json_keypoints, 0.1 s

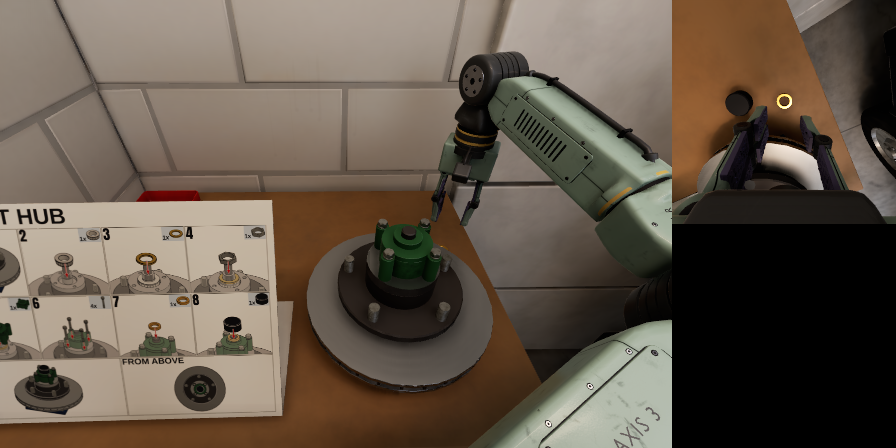R 738 -190 111, 0 0 -100, -41 -91 0, 42. Base. Camera 241 5 489, 76 5 -65, 7 -100 0
{"arm": {"points": [738.0, -189.8, 231.0, 750.5, -161.4, 111.1, 725.2, -217.9, 111.0]}, "base": [0.0, 0.0, 0.000]}

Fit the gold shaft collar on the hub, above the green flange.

{"arm": {"points": [738.0, -189.8, 185.0, 745.7, -159.7, 65.1, 730.0, -219.6, 65.0]}, "base": [0.1, 0.1, 0.000]}
